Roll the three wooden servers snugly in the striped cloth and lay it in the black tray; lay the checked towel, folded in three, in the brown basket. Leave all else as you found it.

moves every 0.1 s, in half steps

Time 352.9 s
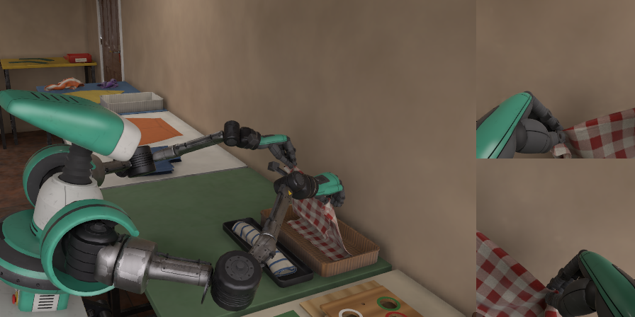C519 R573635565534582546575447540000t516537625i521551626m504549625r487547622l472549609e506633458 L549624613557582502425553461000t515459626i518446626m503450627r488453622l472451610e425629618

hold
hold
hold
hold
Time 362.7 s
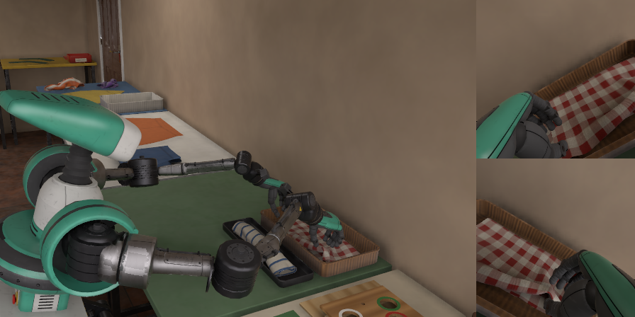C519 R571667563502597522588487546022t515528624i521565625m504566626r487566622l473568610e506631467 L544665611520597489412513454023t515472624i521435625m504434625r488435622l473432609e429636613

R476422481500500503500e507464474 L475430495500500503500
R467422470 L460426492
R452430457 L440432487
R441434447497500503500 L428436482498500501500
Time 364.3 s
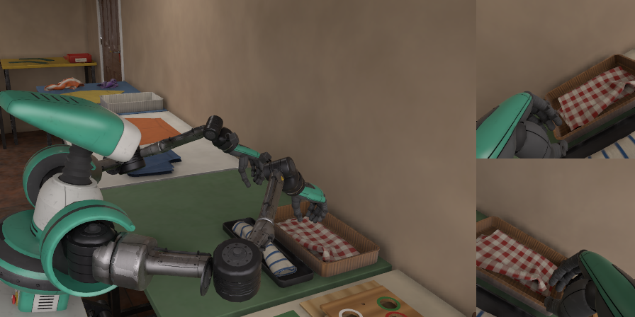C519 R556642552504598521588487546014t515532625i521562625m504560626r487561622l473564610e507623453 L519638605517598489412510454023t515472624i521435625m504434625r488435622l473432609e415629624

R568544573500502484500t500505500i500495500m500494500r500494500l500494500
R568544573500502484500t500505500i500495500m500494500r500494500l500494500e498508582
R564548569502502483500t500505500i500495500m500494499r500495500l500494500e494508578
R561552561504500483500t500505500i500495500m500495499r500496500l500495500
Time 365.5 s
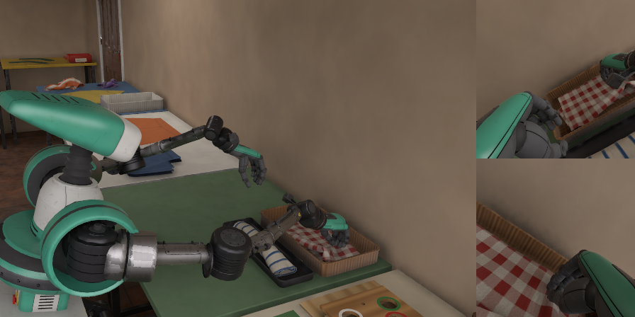C519 R582677577521595523585471545000t515543624i521553625m504550625r487551622l472553610e502634486 L519638605517598489412510454023t515472624i521435625m504434625r488435622l473432609e415629624

R478504467491500515500i500498499
R478502467490500516500t501512496i499493497m500496498r500496500l500496500e510490471
R478500467491500518500t503521491i499488495m500494497
R476496468491500518500t503524489i499486494m501493496
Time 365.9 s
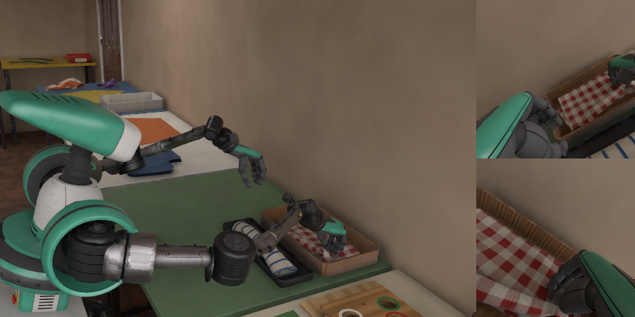C519 R577677570510598517587484546000t515545623i521553625m504549625r487549622l472550610e504633480 L519638605517598489412510454023t515472624i521435625m504434625r488435622l473432609e415629624

R476496468490500519500
R477494469490500519500t503520490
R480482475491500515500
R482466478495500509500i496487494
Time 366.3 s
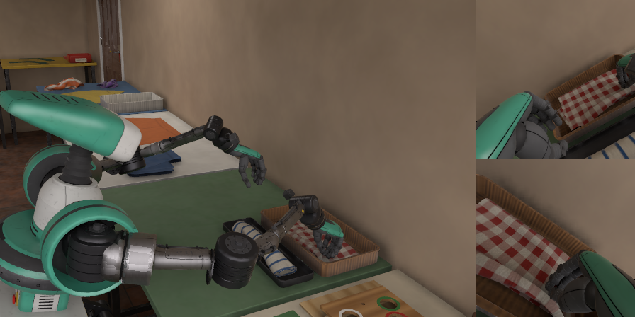C519 R573677564499599511588496546000t516548623i524552625m505549625r487547622l472549610e505632476 L519638605517598489412510454023t515472624i521435625m504434625r488435622l473432609e415629624

R484450484497500505500
R486442486
R480430482
R475424479e507468468
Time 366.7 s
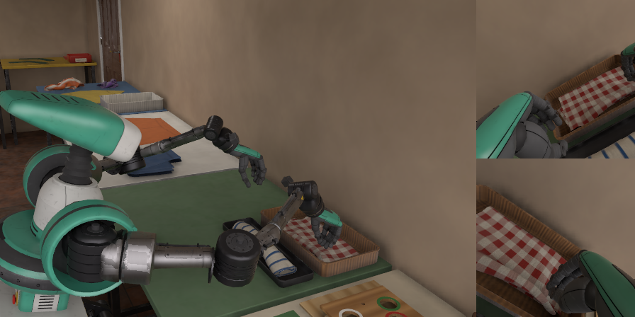C519 R569664560495599509589500546000t515548622i522553625m505549625r487547622l472549610e506628472 L519638605517598489412510454023t515472624i521435625m504434625r488435622l473432609e415629624

R478432479t502516492i498487495m500496497r500503500l500504500
R482452484t501507497i499493498m499498499
R488474492t500498499i499498499m499501500
Rt500497500
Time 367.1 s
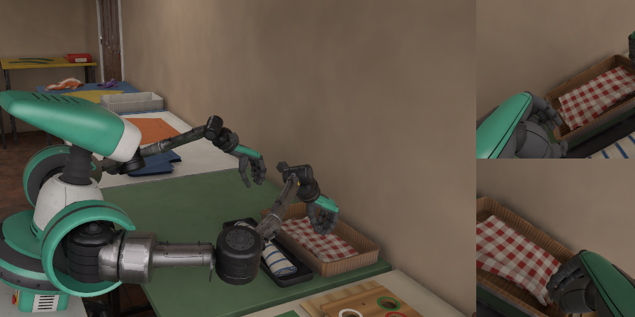C519 R565654557496599509589500546000t515546623i522554626m504549625r487550622l472553610e507623467 L519638605517598489412510454023t515472624i521435625m504434625r488435622l473432609e415629624

Ri500498499m499501500
hold
R499498498i500499500r500501500
R492490494502500499500t500496501i500502501m500504501r500505500l500504500
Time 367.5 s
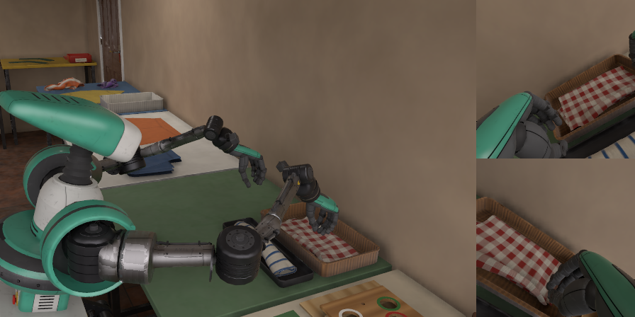C519 R565654557495599509589500546000t515544623i522553626m503550625r487550622l472553610e507623467 L519638605517598489412510454023t515472624i521435625m504434625r488435622l473432609e415629624

R483482486504500499500t500488501i500509501m500510501r500510500l499509500
R471472477506498498500t500483501i500512501m500516501r500514500l500513500
R465466470507498496500i500513501m501511500r500509499l500508500
R462460469509500498500i499507499m501507499r500507500l501507500
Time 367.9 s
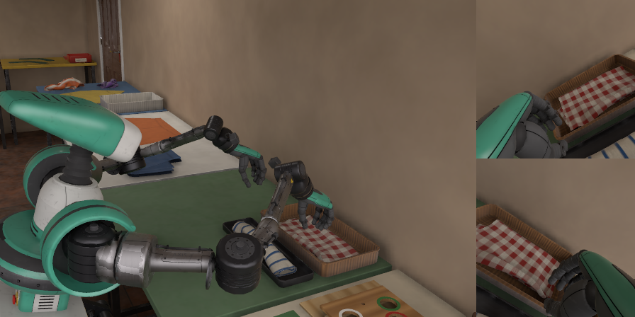C519 R559647552498599514588495547023t515528624i522567627m504565626r487564621l472565610e507623459 L519638605517598489412510454023t515472624i521435625m504434625r488435622l473432609e415629624

R462462469509500498500i499502499m501503500
R462464472509500498500
R466468474506500498500t500501500i500499499r500501500e494490458
R475474479504500499500t500501501
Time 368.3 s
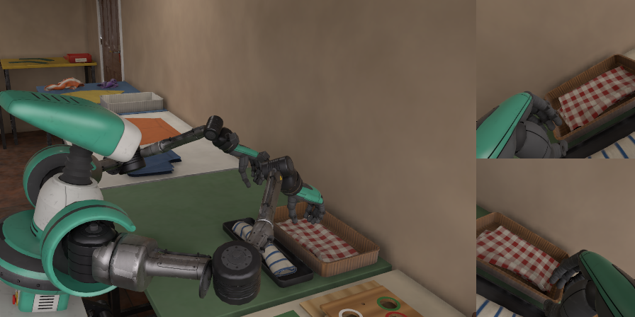C519 R551640547500598519588491546025t515527624i521566625m504567626r487567622l473568610e506623449 L519638605517598489412510454023t515472624i521435625m504434625r488435622l473432609e415629624

R483480486
R489492493501498502500
hold
hold
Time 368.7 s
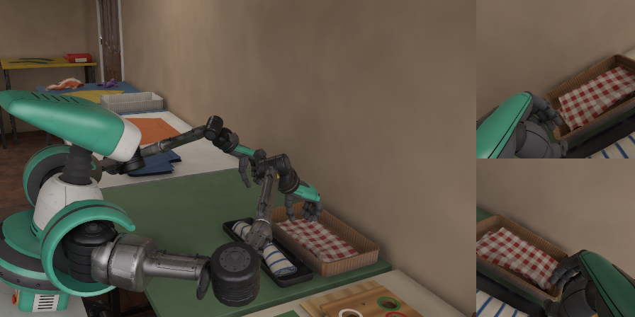C519 R549639545499598520588491547024t515527625i521566625m504567626r487567622l473568610e506622447 L519638605517598489412510454023t515472624i521435625m504434625r488435622l473432609e415629624

hold
hold
hold
hold
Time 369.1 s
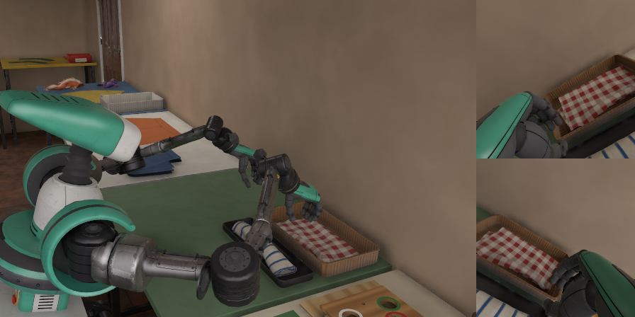C519 R549639545499598520588491547024t515527625i521566625m504567626r487567622l473568610e506622447 L519638605517598489412510454023t515472624i521435625m504434625r488435622l473432609e415629624

hold
hold
hold
hold
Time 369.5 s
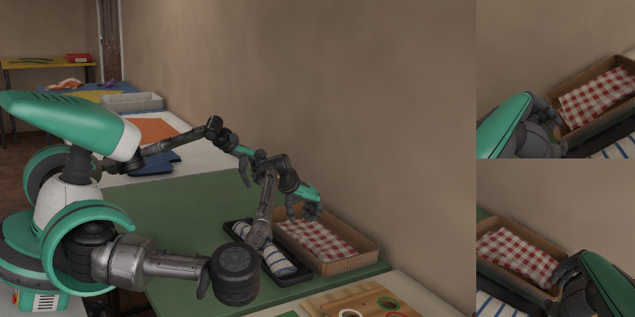C519 R549639545499598520588491547024t515527625i521566625m504567626r487567622l473568610e506622447 L519638605517598489412510454023t515472624i521435625m504434625r488435622l473432609e415629624

done
